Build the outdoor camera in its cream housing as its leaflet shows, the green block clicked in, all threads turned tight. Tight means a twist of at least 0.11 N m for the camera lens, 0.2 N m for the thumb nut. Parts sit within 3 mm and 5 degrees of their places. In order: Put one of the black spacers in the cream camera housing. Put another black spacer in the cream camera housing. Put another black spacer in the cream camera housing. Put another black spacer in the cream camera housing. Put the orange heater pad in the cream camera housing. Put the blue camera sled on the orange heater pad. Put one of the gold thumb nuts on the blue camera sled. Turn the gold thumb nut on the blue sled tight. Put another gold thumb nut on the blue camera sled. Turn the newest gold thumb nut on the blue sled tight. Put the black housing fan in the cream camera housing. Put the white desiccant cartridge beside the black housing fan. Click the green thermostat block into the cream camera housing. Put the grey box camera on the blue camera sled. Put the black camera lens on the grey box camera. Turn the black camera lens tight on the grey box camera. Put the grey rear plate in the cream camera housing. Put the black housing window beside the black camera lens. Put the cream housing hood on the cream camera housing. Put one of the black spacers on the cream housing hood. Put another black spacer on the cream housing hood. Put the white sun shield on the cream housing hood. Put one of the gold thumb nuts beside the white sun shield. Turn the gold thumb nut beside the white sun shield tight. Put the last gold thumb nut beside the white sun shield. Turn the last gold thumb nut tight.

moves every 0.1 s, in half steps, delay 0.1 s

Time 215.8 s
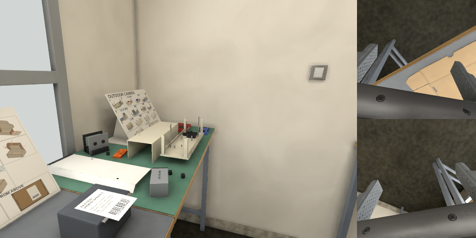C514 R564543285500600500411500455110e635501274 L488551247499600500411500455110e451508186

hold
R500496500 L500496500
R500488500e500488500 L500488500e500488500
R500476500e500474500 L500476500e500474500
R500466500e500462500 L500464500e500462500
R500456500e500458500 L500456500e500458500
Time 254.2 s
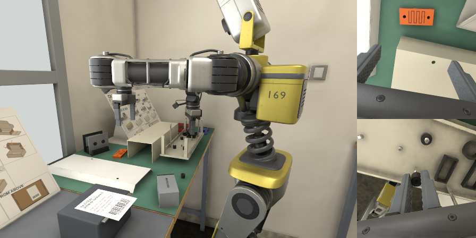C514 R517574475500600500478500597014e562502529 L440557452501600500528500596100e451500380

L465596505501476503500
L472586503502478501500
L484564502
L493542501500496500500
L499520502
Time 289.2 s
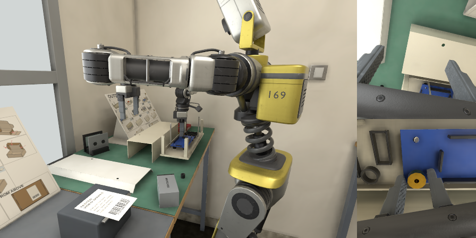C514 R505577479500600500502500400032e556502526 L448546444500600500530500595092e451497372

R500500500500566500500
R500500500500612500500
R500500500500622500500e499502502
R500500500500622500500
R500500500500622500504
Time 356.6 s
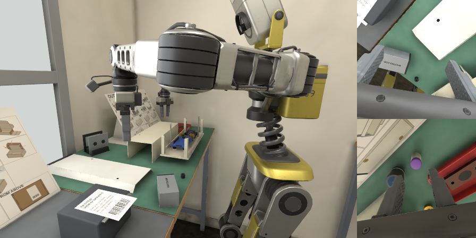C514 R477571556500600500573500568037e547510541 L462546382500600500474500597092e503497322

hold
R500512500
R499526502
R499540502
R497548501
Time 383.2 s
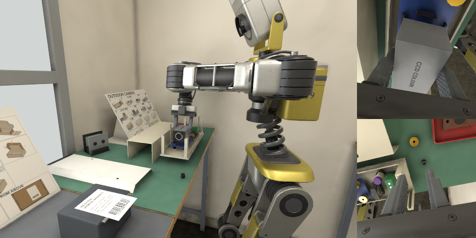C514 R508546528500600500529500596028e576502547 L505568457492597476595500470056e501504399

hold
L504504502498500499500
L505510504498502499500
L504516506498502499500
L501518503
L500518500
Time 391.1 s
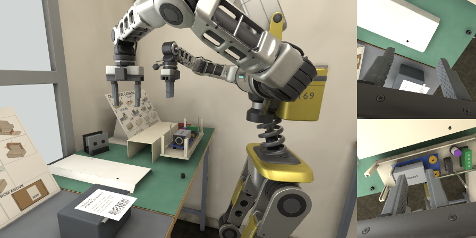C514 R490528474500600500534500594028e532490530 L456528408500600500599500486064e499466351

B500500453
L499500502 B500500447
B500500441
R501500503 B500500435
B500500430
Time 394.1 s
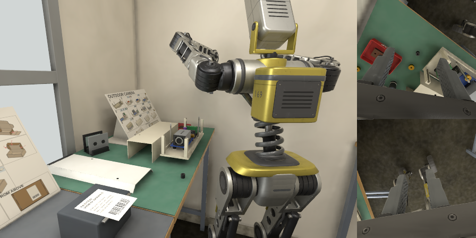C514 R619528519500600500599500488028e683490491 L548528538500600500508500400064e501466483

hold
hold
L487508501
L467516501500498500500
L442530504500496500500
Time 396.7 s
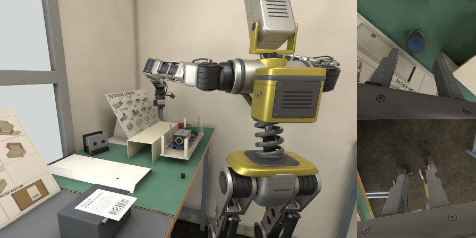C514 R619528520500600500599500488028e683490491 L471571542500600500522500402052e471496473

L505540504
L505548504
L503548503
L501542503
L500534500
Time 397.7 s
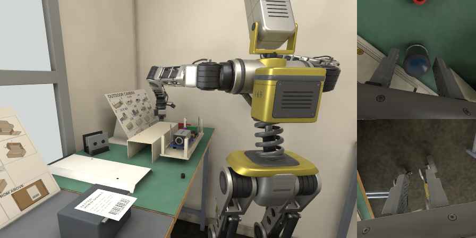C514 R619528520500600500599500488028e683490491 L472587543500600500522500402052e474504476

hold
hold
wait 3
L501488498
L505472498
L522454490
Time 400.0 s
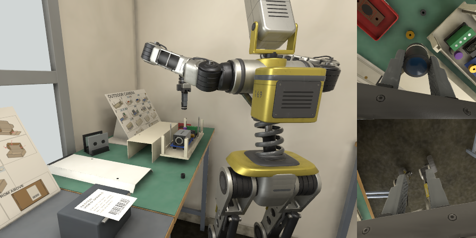C514 R619528520500600500599500488028e683491491 L508546527500600500523500403035e470479466

hold
B500500505
B500500514
B500500526
B500500536
R497500501 L498500499 B500500545
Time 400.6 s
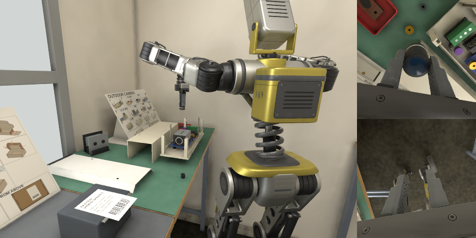C514 R615528521500600500600500492028e680491495 L504546524500600500526500403035e468479462

L498500499 B500500553
R498500499 B500500561
L498500499500498500500 B501500568
B501500574
B500500578
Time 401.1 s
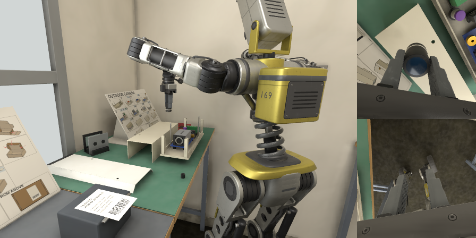C514 R593528525500600500599500512028e662491513 L483546506500600500546500411035e461479438

B500500580
L501498498 B500500581
B500500581
B500500580
R498500499 B501500577
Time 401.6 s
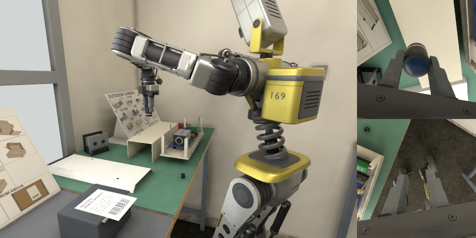C514 R560528523500600499591500541028e630491532 L461546473500600500570500429035e460479401

B501500573
B500500568
R502500501 B500500561
B500500553
B500500544
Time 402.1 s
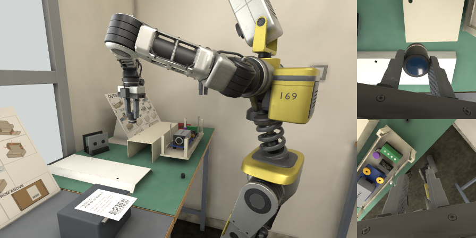C514 R533528514500600500578500563028e597491540 L451546439500600500586500449035e468479370

B500500535
R502500501 L501500503 B500500525
B500500514
R503500503
hold
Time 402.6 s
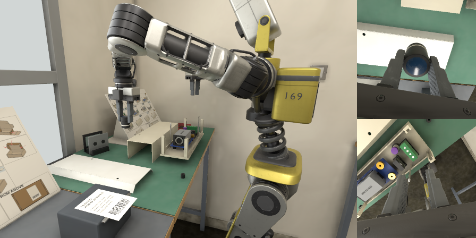C514 R522528507500600500570500572028e583491541 L449546424500600500592500460035e475479357

L499498502500502500500
hold
L500500500
hold
hold
R497506488498508499500 L514500497499492493500
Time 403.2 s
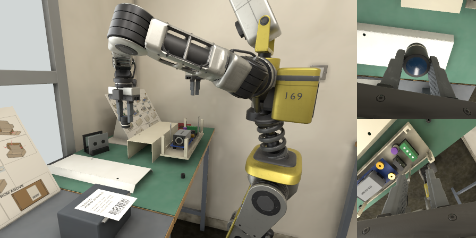C514 R522528508500600500570500572028e584491541 L449546424500600500591500459035e474479357

R490514472496518498500 L530500495494482482500
R484526450493532495500 L551498492492466468500
R480534430492544494540 L570498489489454459500
R475540415490554493540 L582496487493448451500
R471542409488558493536 L589496490497444446500
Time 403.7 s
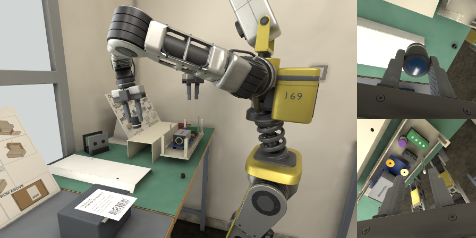C514 R518534496503600494586501551051e577492539 L462546422525597497596475486035e474480357

R468544406485560494500 L590494493502442444500e510524452
R468546406486562496500 L587494496506442444500
R468546406485562500500 L579500499516442446500
R468544408486560503500 L568512503524442449500
R470542418487556501500 L550532506533444453500
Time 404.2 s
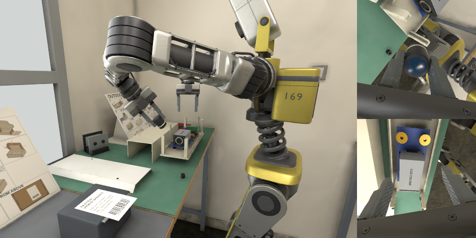C514 R510546471499598480600500498072e563496533 L484546421563573528568431527035e477488343

R473538430488548502500 L533550510540444458500
R483534458493528501500 L524560510544444462500
R496530485497510501500 L520560509544442464500
R500518500e501504503 L517560507542444463500
Re503494503 L515558506540446467500
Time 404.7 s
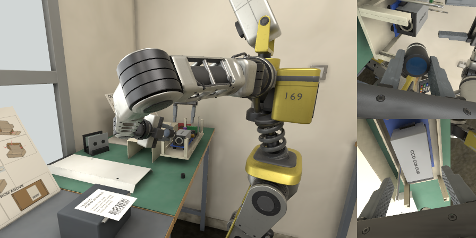C514 R506555458493597476595500470072e555502528 L492557423557533575526406521035e488505325

L511550511533454473500
L509538519524466480500
L512530533513482490500
L515526541504492495500
L515518541
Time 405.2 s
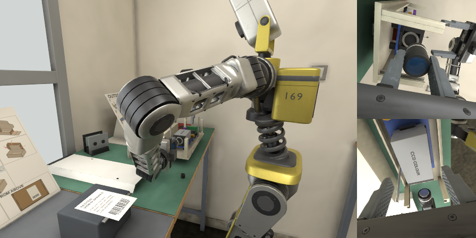C514 R506556459492597475595500470072e555501528 L496570429530500595500400500035e487515328

L511512535
L506506522e488506519
hold
hold
hold
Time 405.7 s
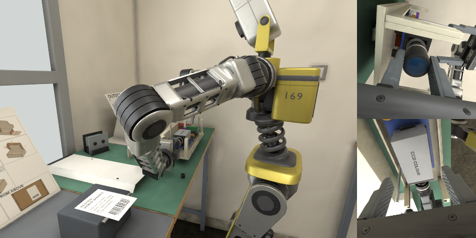C514 R506556459492597475595500470072e555501528 L498572435530500595500400500035e484519334

L505500509500502500500
L509500519499504502500
L509500524
L508500521
L505500513
hold
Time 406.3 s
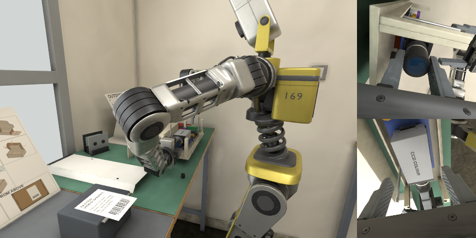C514 R506556459492597475595500470072e555501528 L500572439531501595500400500035e482520336

L501500503
hold
R500502500 L501500503502500505500
R500512500 L501500503512500538500
R501526503 L501500503523500573500
R500540504 L501500503530500589500e508510492
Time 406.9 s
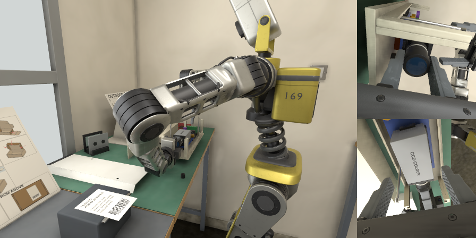C514 R506557459492597475595500470072e555501528 L500572439531500595511401497035e483521336

R500550504 L501500503532500592500
R499548502 L501500503532500594500
R500542500 L501500503532502594500
R500534500 L501500503530502593500e506508496
R502528501 L502500501526500581510
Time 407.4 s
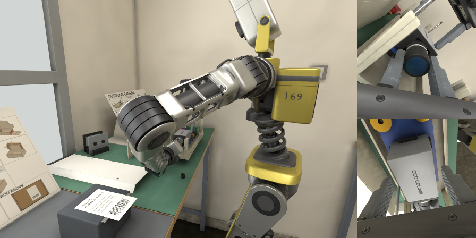C514 R506568459492597475595500470072e555507528 L500572440531500595579445475035e485524333

R499516502 L502500501507500520508
R499504502500500500478 L502500501484500450500
R500500500 L500498500473500415500
L500500500472500408500e487486510
L500500500470500407500
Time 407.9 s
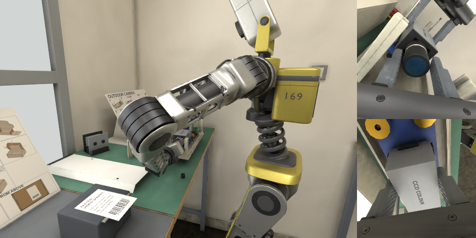C514 R506572459492597476595500470055e555509528 L500572440531500595578443475043e485524333

L500502500469500409500
L500500500469500409500
L500500500475500420488
L500500500494500482500e496496505
L500500500516500550500
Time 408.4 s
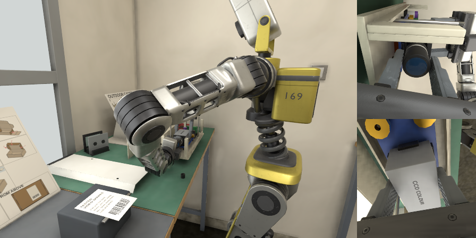C514 R506572459492597476595500470056e555509528 L500572440531500595511401496035e483522336

L500500500527500585500
L500500500530500593500
L500500500530500593500e508508492
L500500500530500593500
L500500500530502593500
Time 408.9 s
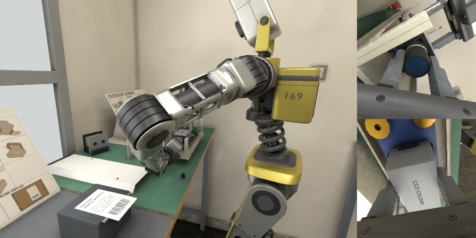C514 R506572459492597476595500470056e555509528 L500572440531501595569431478035e485523334

L501500498526502581510
L501500498507500518508
L501500498485500448500e491490507
L500500500472500412500
L499498502470500407500
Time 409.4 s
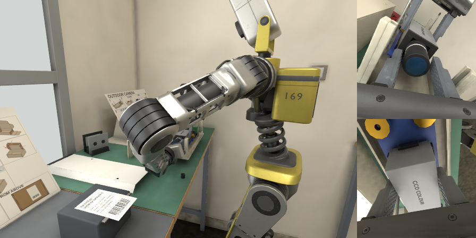C514 R506572459492597476595500470056e555509528 L500573439531500595587459472043e486524333

L502500501470500407500
L502500501470500407500
L500500500469500409500e487488514
L500500500475500422488
L500500500496500483500
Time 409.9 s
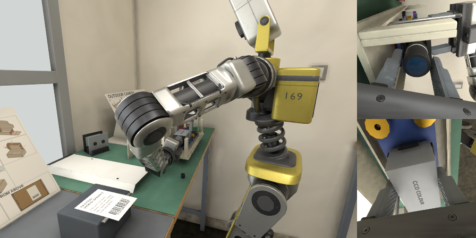C514 R506572459492597476595500470056e555509528 L500573440531500595524403493043e483522336

L500500500516500550500
L500500500527500585500
L500500500530500593500e508508492
L500500500530500593500
L500500500530502593500
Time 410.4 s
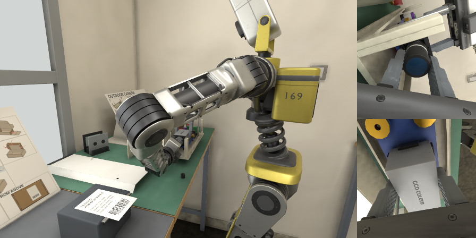C514 R506572459492597476595500470056e555509528 L500573440531500595556419482035e484523335

L501500498531502591500
L501500498528500586500
L501500498520500556500e503504497
hold
hold
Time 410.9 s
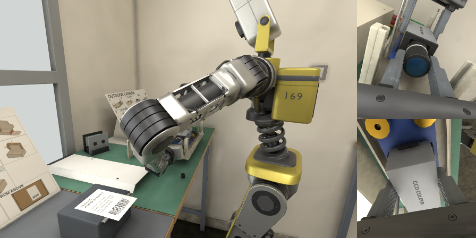C514 R506572459492597476596500470056e555509528 L500573440530501595594484470035e487525332

hold
L501500498489502460510
L501500498476502424509
L500498500471500409500
L500498500470500407500e488490512
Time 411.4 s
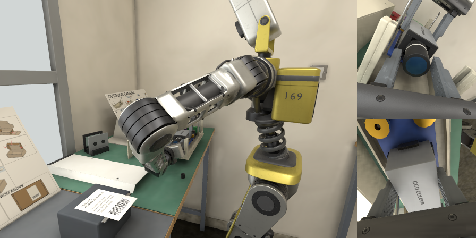C514 R506572459492597476595500470056e555509528 L500573440531500595587459472044e486524333

L502500501470500407500
L499500502470500407500
L500500500470500407500e489488511
L500500500473500421487
L500500500495500487500
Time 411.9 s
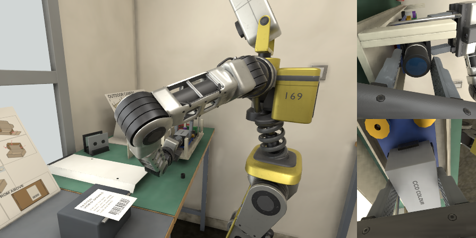C514 R506572459492597476595500470056e555509528 L500572440531500595524403492044e483522336

L500500500519500558500
L500500500530500593500e508508491
L500500500532500598500
L500500500534500599500
L500500500533500601500
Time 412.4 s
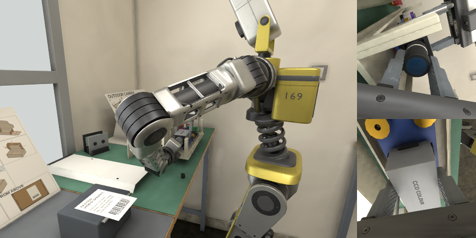C514 R506572459492597476595500470056e555509528 L500573440531501595560422481035e484523334

L500500500533502601500e509510493
L500500500528502586510
L501498498507500518509
L501500498484500445500
L500500500470500407500e486488512
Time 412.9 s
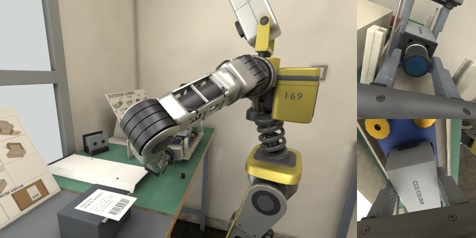C514 R506572459492597476595500470056e555509528 L500573440531501595594483470045e487525332

L499500502467500399500
L500498500469500400500
L502500501469500400500e486486512
L500500500466500401500
L500500500472500414487
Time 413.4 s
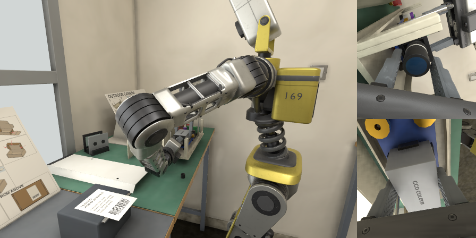C514 R506572459492597476595500470056e555509528 L500572440531500595543411486044e484522335

L500500500495500481500
L500500500518500555500
L500500500530500593500e508508491
L500500500533500601500
L500500500534500599500
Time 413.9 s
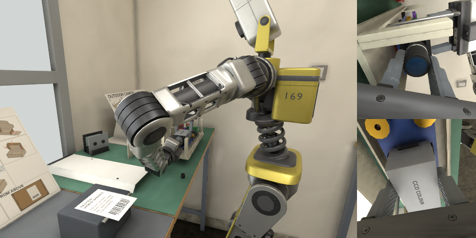C514 R506572459492597476595500470056e555509528 L500572440531500595545412486035e484522335

L500500500534500599500
L500500500534502599500e510510491
L500500500528502586510
L503500499507500518509
L503500499482500445500e491490507
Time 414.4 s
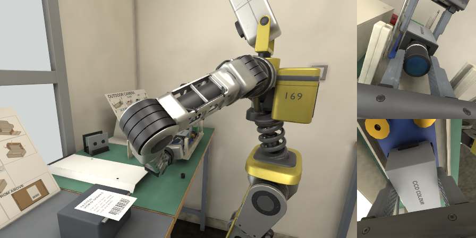C514 R506572459492597476595500470056e555509528 L500573440531500595594484469039e487525332

L500498500470500407500
L499498502468500402500
L500500500469500400500
L500500500469500400500e486486513
L500500500467500399500
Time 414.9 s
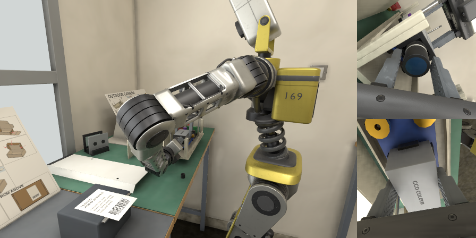C514 R506572459492597476595500470056e555509528 L500572440531500595559421481044e484523334

L500500500472500414487
L500500500493500482500
L500500500518500555500
L500500500530500593500
L500500500533500601500e508508492
